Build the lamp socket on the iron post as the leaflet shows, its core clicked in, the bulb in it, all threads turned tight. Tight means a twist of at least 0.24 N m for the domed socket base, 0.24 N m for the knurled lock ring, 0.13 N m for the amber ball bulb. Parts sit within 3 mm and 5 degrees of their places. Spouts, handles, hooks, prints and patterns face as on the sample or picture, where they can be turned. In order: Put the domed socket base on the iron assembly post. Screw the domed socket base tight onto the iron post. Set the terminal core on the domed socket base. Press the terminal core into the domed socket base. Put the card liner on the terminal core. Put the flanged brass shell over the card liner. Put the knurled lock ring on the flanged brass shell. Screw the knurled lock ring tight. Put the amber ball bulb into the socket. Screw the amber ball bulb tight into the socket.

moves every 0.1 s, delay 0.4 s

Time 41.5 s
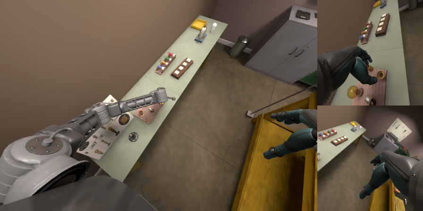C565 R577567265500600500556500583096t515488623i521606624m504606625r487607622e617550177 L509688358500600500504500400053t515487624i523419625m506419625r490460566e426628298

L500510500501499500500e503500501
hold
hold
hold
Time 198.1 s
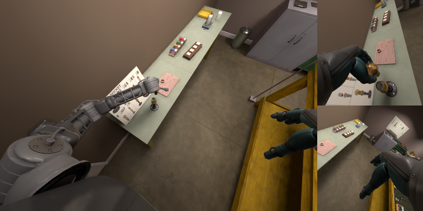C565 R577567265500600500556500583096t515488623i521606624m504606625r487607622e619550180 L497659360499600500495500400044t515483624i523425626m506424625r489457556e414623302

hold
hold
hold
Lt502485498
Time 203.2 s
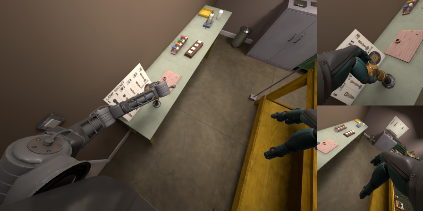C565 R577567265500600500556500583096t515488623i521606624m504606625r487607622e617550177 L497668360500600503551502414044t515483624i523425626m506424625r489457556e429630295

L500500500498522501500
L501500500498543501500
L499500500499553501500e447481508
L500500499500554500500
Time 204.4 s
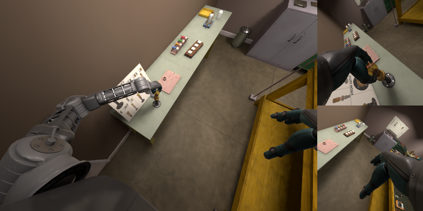C565 R578567265500600500556500583096t515488623i521606624m504606625r487607622e617550177 L497670359499600501428500430044t515483624i523425626m506424625r489457556e400615301

L499499501499539499500
L500499500500541499500
L500500500500546499500
L500500501500551500500
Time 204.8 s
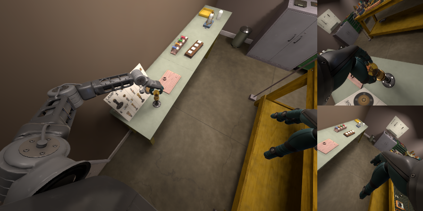C565 R577567265500600500556500583096t515488623i521606624m504606625r487607622e617550177 L496670359499600501402500480044t515483624i523425626m506424625r489457556e398602310

L500500501500554500500
L500500500501555500500
L500500500501555500500
L500500500501552500500
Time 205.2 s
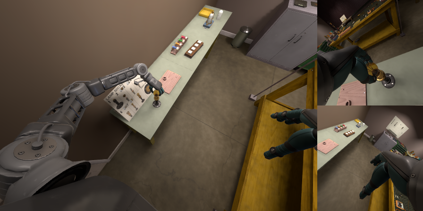C565 R577567265500600500556500583096t515488623i521606624m504606625r487607622e617550177 L496670360501600500413501550044t515483624i523425626m506424625r489457556e414604315

L500499500500535501500
hold
hold
hold
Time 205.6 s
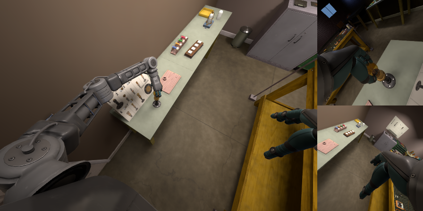C565 R577567265500600500556500583096t515488623i521606624m504606625r487607622e617550177 L496670360502600500465501594044t515483624i523425626m506424625r489457556e432602319

L500500501t500488499i500506499m500506499
L500500501500498500500t500496500i500502500m500502500e497496501
L500500501500496500500t500501500i500499500m500499500
L499500501500492500500t500503500i499497500m500497500
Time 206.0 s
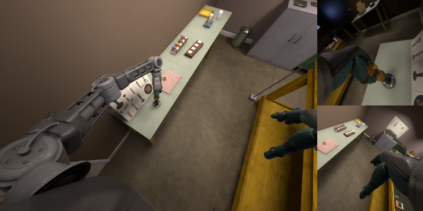C565 R577567265500600500556500583096t515488623i521606624m504606625r487607622e617550177 L496670360501600499485501599044t515484624i523425626m506424625r489457556e443600320

L500500500500486500500t500505500i499495500m500496500
L499500500500478500500t500505500i500494500m500495500r500502504
L499500500500464500500t500502500m500497500r500501505
L499501499500451500500i501498499r501501505
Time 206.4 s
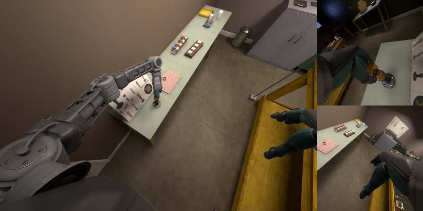C565 R577567265500600500556500583096t515488623i521606624m504606625r487607622e617550177 L496670361501600499481501598047t515485624i524423626m506423626r489457556e442599321

L499500499500444500500r501501505e436507487
L500499499500444500500t500499500i500501500r500501505
L501499500500448499500
L501500499500453499500r500500502
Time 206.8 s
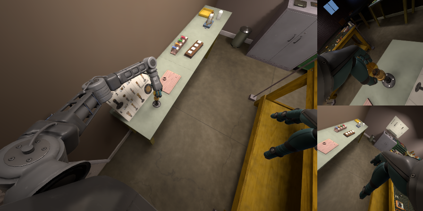C565 R578567265500600500556500583096t515488623i521606624m504606625r487607622e617550177 L496670360501600500444500583056t515489624i524418626m506418626r489459560e431602319

L500500499500456500500
L500500499500460500500
L501500498500462499500e485506488
L502501498500461499500e492522481
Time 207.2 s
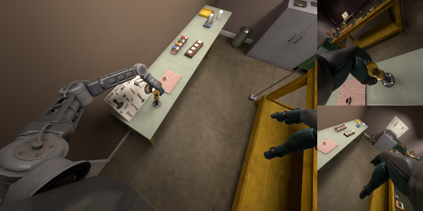C565 R577567265500600500556500583096t515488623i521606624m504606625r487607622e617550177 L496670360500600501401500512055t515488624i524418626m506418626r490460566e404602313

L502502498499459500500e501536475
L500501500500456500500e510544471
L499501501500451500500e521547470
L499501501500446501500
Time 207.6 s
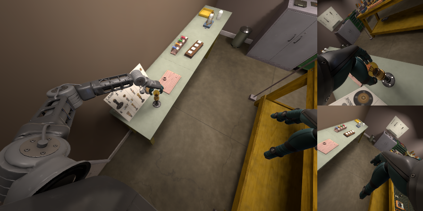C565 R577567265500600501556500583096t515488623i521606624m504606625r487607622e617550177 L496670359500600501407500463055t515488624i524418626m506418626r490460566e397602309

L501501501500443501500
L501500501500442501500
L501501500499442501500
L501501500499444502500
